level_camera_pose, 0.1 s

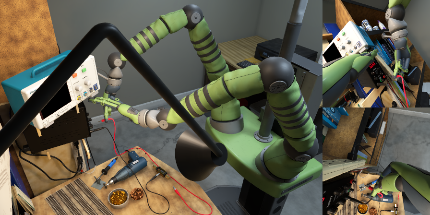R -236 701 929, -1 60 -80, -30 77 57, 0, tips 16 36 146, 14 56 145, 6 33 75. L -190 669 846, -63 75 23, 70 67 -26, 31, tips 63 -122 85, 27 -162 112, 4 -174 119. Camera 1848, 0 57 82, 100 0 0
R441675482499560420470577557000t500500500i500500500m500500500 L452667462437575523570567474031t500500500i500500500m500500500

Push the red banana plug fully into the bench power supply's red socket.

R439675482502559419468577555000t499513499i502484494m501500497 L444665465437574524569568475032
